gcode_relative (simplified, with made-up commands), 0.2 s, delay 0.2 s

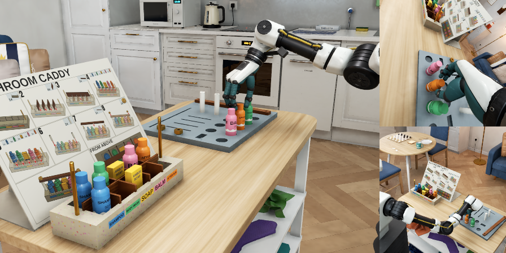R 511 -502 97, 0 0 -100, 74 67 0, 32, tips 15 24 125, 23 71 126, 6 71 126, -10 40 66, -22 39 59. Base. Camera 376 697 429, 23 -92 -32, -97 -24 -1

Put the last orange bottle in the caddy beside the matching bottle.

G91 G1 X0.0 Y0.0 Z0.0 A0.0 B0.0 C0.0 S20.0
M100 (thumb) -0.3 6.3 0.1
M100 (index) 0.0 -7.1 0.0
M100 (middle) 0.0 -6.1 0.0
